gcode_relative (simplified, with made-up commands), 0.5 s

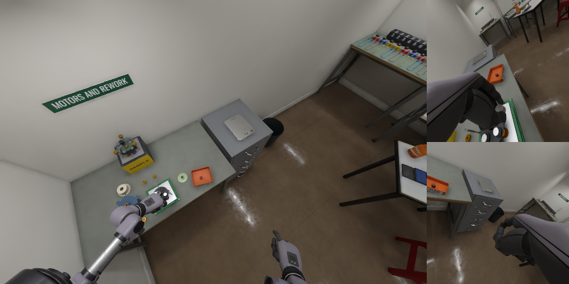R 231 -252 246, 0 -1 -100, 100 0 0, 0, tips 32 78 94, 26 110 121, 5 41 64, -11 37 59, -27 36 54. L 232 317 146, 0 0 -100, -89 46 0, 13, tips 15 -33 124, 22 -61 126, 5 -61 126, -12 -43 56, -28 -40 51. Base. Camera 223 20 1018, 47 15 -87, 31 -95 0

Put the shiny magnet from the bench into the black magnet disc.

T2 G91 G1 X65.9 Y55.1 Z5.8 A0.1 B0.2 C-27.8 S0.5
